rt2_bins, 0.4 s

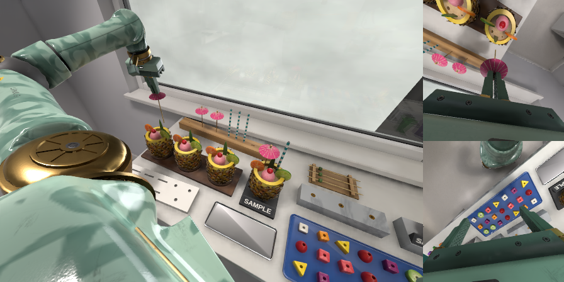R 375 -165 252, 0 1 -100, 0 100 1, 110. L 308 669 291, 19 13 -97, -60 80 -1, 5. Base. Head 52 42. Camera 108 65 569, 46 58 -67, 78 -62 0

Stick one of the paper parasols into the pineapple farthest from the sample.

0 128 128 128 128 128 128 0 105 121 132 128 128 128 255 128 128 128 128 128
